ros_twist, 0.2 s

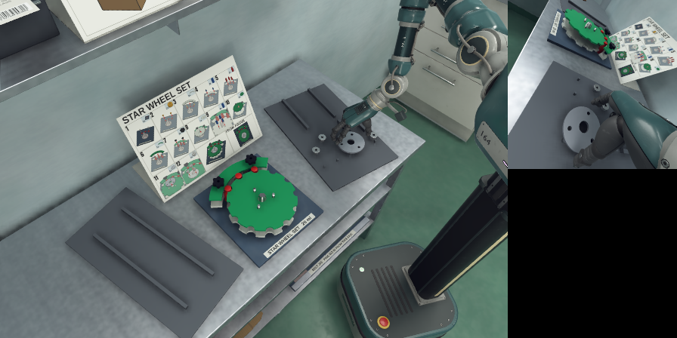R 198 -370 824, -3 -2 -100, 100 1 -3, 96, tips 15 -12 123, 24 102 126, 6 107 125, -10 41 66, -22 40 59. Base. Camera 719 400 1812, -14 -58 -80, -98 22 1

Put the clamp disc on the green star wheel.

twist: {linear: {x: -0.004, y: -0.002, z: -0.027}, angular: {x: -0.02, y: 0.00, z: 0.00}}
gripper: {position: 0.096}
thumb: {thumb_x: 0.000, thumb_y: 0.000, thumb_z: 0.000}
index: {index_x: 0.000, index_y: 0.000, index_z: 0.000}
middle: {middle_x: 0.000, middle_y: 0.000, middle_z: 0.000}
ring: {ring_x: 0.000, ring_y: 0.000, ring_z: 0.000}
little: {little_x: 0.000, little_y: 0.000, little_z: 0.000}
cmd_vel: {linear: {x: 0.000, y: 0.000}, angular: {z: 0.00}}
